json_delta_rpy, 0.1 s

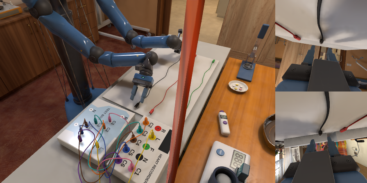R 692 -203 52, 18 -80 -57, 98 22 0, 42. L 655 391 51, 0 82 -57, -100 0 0, 43. Base. Camera 1088 -728 677, -45 60 -66, 81 59 -1

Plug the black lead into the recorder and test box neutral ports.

{"right": {"position": {"x": 0.4, "y": -0.3, "z": -1.7}}, "left": {"position": {"x": 0.5, "y": 0.3, "z": -1.2}}}
